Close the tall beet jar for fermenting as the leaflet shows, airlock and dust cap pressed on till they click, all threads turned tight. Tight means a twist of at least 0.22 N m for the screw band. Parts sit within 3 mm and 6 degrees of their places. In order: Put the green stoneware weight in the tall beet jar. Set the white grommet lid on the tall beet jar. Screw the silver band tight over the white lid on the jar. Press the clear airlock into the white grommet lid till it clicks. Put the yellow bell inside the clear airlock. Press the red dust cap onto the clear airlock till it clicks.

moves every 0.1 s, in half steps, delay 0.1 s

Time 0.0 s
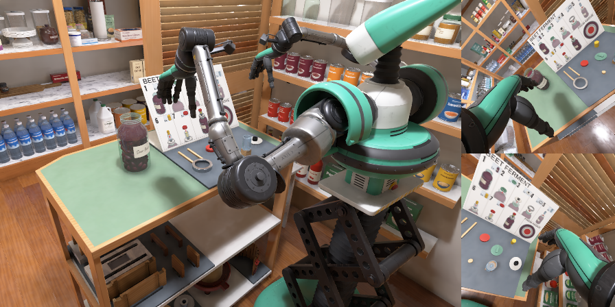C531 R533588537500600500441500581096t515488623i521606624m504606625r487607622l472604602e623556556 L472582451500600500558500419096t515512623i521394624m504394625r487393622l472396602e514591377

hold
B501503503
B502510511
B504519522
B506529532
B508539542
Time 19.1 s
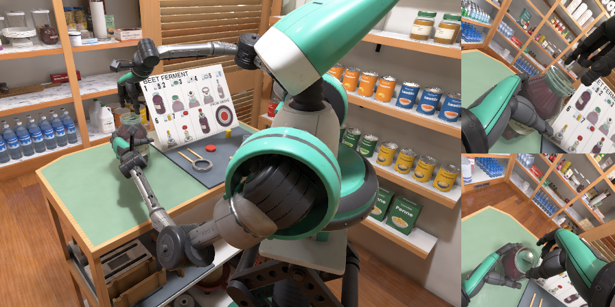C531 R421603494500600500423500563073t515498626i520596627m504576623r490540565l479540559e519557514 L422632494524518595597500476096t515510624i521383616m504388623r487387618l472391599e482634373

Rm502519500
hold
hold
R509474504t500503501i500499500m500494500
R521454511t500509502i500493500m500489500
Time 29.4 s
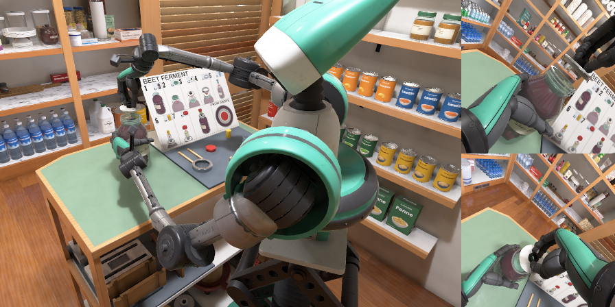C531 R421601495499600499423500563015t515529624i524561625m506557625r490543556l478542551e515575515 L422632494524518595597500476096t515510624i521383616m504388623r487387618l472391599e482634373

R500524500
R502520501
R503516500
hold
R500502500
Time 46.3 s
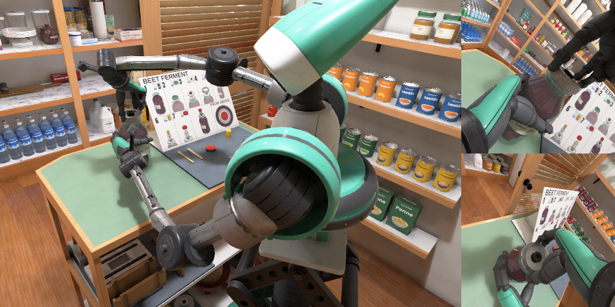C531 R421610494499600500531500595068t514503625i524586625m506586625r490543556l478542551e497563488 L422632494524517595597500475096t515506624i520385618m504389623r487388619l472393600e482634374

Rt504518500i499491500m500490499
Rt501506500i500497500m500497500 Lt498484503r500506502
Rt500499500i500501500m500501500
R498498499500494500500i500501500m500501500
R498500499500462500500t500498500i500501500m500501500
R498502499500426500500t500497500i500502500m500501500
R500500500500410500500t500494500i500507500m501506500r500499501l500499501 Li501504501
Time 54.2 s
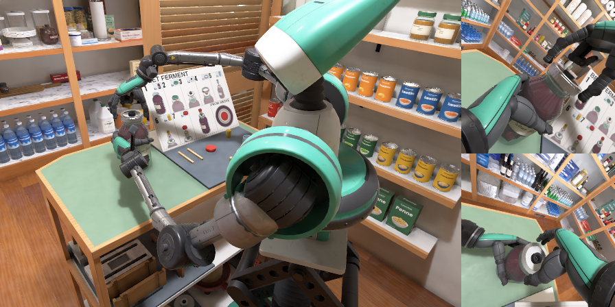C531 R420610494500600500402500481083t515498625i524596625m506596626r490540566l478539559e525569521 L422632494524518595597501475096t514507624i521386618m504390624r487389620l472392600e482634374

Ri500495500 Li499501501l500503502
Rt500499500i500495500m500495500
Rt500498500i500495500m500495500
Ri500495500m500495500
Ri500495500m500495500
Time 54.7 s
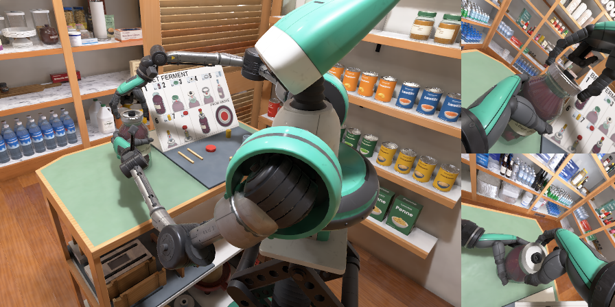C531 R420610494500600499402500481074t515498625i524587625m506587626r490540566l478539559e525569521 L422632494524518595597501475096t514507624i521386618m504390624r487389620l472393600e482634374

Ri500495500m500495500 Lt499483503
Ri499500500m500495500
Rt500502500i500499500m500499499
Rt500510501i500496500m500496499r500500498l501500499
Rt501519501i500491500m500492499r500500497l501500497
Rt501524500i499488499m500488498 Lt500482503i500501500r500503501
Rt501522500i499488499r500500497
R500500500500520500500t501522500i499487499m500487498r500500497l501501498e503484500
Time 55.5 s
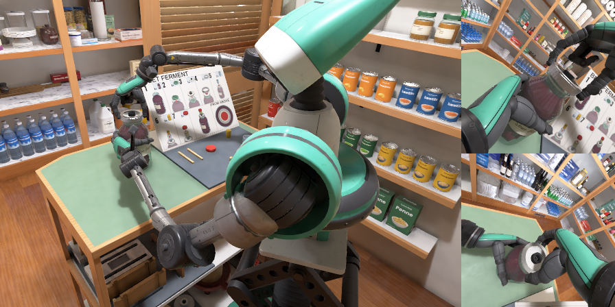C531 R420610494500600500402500481068t515502625i524585625m506584625r490540563l479539557e525569521 L422632494524518595597501475096t514507624i521386618m504390624r487389620l472393600e482634374

R500500500500558500500l501501498
R500500500500584500500m500488498r500500497l500501498
R500498497500592500500r500500497l500500498
R500498497500594500500
R500498497503594500500t503522500r500501497l500500498
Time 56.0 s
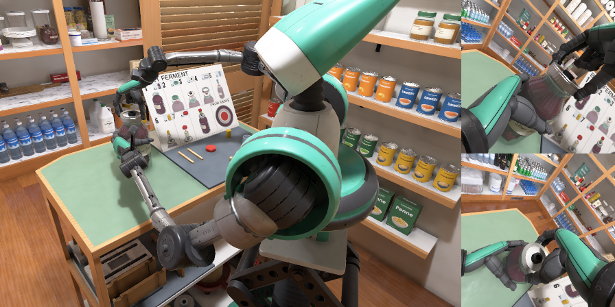C531 R420610494500600499406500533068t514502625i524585625m506584625r491540560l479540554e523563519 L422632494524518595597501475096t515507624i521386618m504390624r487389620l472393600e482634374

R498498496503594500500
R498498496500594500500
R498496496500594500500t505523500r499501499l500501499
R498496496501594498500
R496496495501594498500
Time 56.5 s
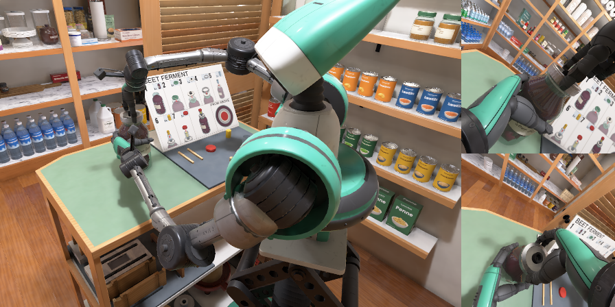C531 R421611495499600499472501596068t513502625i524585625m506584625r490541557l479541552e506560502 L422632494524518595597501475096t515507624i521386617m504390624r487389620l472393600e482634374

R496496495500594500500r500501499l500501499
R499496494502574501500 Lm500511502
R499496494501538498500
R499496494500510500500
Lt497484502i500502501
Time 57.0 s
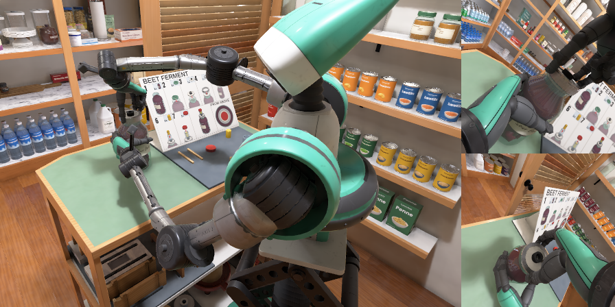C531 R420611494500600500530500595068t514502625i524585625m506584625r490542556l478542551e497563487 L422632494524518595597500475096t516506624i521385617m504389624r487389620l472393600e482634373

hold
hold
Rt502511501i499493500m500494499
R497494498t500501500i500500501m500499500
R497496498t500499500i500501500m500501500 Lt496485502r501504501l501503501
R497500498498494499500t500498500i500501500m500501500
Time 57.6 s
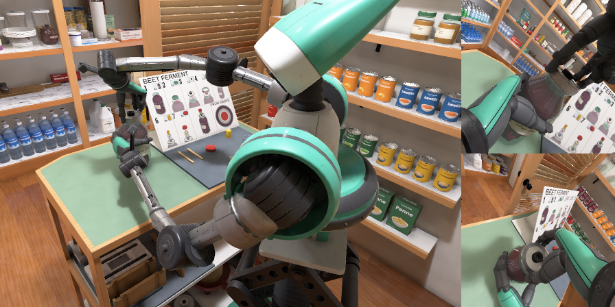C531 R420610494499600501531500595071t514501625i524587626m506587626r490542556l478542551e496563487 L422632494524518595597501475096t515505624i521386617m504390624r487389620l472393600e482634374

R497502498498462499500t501497500i500501499m500501499
R498502499500426500500i500502500m500501500
R501500498500408500500t501495500i500509500m501507500r500500503l500499503
R501500498498406499500t500497500m501510500r500499503
R500500500498406499500t500499500i500506500m500507500r500498507l501498506
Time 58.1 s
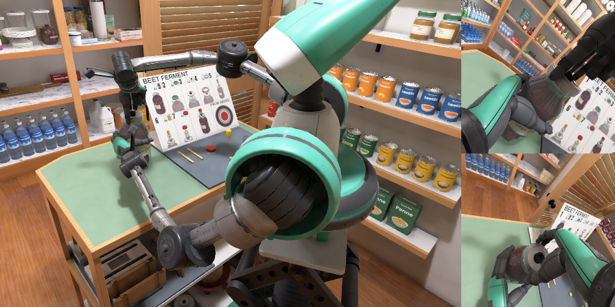C531 R420611494500600500470500595084t515496625i524595626m506595626r490542558l478541553e507560503 L422632494524518595597501475096t514507624i521387618m504391624r488389620l472393600e482634374

R500500500497406500500t500502500i500501500m500502500r500499504l500499503
R500500500497408500500m500499500r500499503l501498504
R500500500500408500500r500500502l501499503e555510550 Lt498482503i501500500m500509501r500503501
R500500500500406500500
R499498502497406500500r500500502
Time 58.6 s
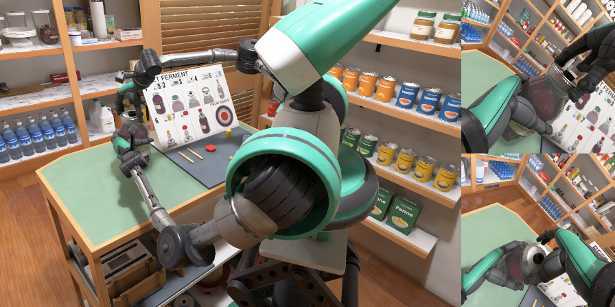C531 R420611494500600501408500539084t515498625i524597626m506597625r490541563l479539558e522562518 L422632494524518595597501475096t514508624i521386618m504391624r488390620l472393600e482634374

R499500502497406500500r500500502l500500501
R498500503497414500500r500500502l500500501 Lt499481503
R498500503497446500500 Li499500500m499508501
R499500502497480500500
hold
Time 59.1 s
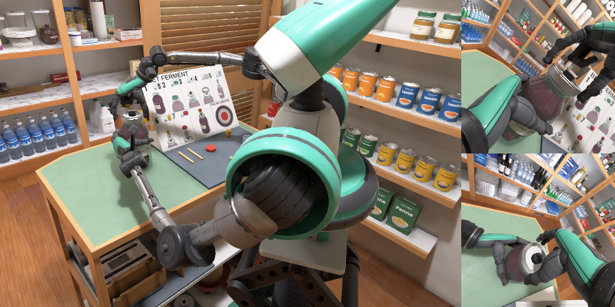C531 R420611494500600500402500482084t515498625i524597626m506597625r490541566l479539559e525567521 L422632494524518595597501475096t514508624i521386618m504391624r488390620l472393600e482634374

R499500502500500500500 Li500505502r499502500
hold
Li500504502
Ri500498500m500498500 Lt500477503i500504502m500509501r500504501
Rt500502500i500496500m500495500 Lt500473503i500506502m500510501
Ri500496500 Lt500472503i500507502
Ri500496500m500495500 Lt500472503m500511501
Rt500497500i500496500m500495500
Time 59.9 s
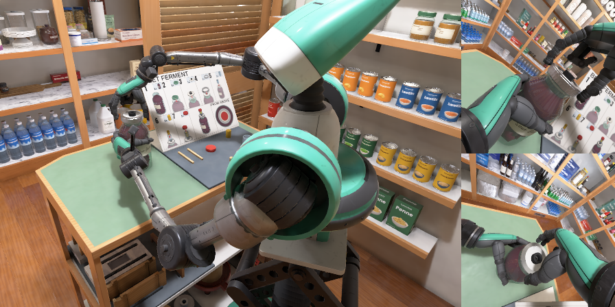C531 R420611494500600500402500482079t515498625i524593626m506592625r490541566l479539559e525568521 L422632494524518595597501475096t515507624i521388619m504391624r487390619l472393600e482634374

Ri500496500m500495500
Ri500496500m500495500
Rt500498500i500496500m500495500
Ri500496500m500495500
Rt500498500i500496500m500495500
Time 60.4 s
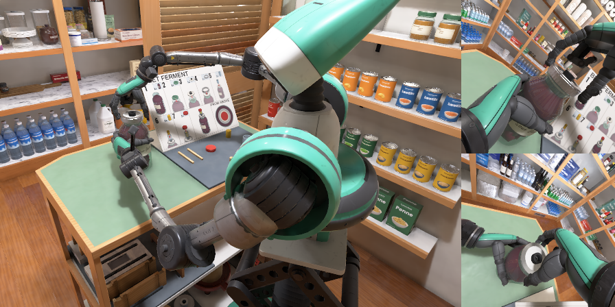C531 R420611494500600500402500482077t515494625i524587626m506585626r490541566l479539559e525568521 L422632494524518595597501475096t515507624i521389619m504391624r487390619l472393600e482634374

Rt500498500i500496500m500500499
Ri500500499m500501500
Rt500506501i500497500m500496499
Rt501519503i499492500m500490499r500500497l500500498
Rt501531503i499485499m500484497l501500497
Rt501530501i499484498m499484496
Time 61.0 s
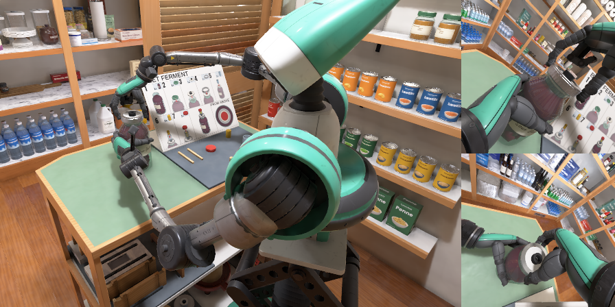C531 R420611494500600500402500482070t515498626i524584625m506583625r490541564l479539559e525568521 L422632494524518595597501475096t515507624i521389619m504391624r487390619l472393600e482634374

R500500500500506500500t500530500i499484498m499483496r500500497l501501497
R500500500500538500500
R500500500500574500500r500500497l500500498
R501500498500596500500r500500497l500500498
R501498498500604500500e463466466 Li499507503m499510501r501504501l500502501
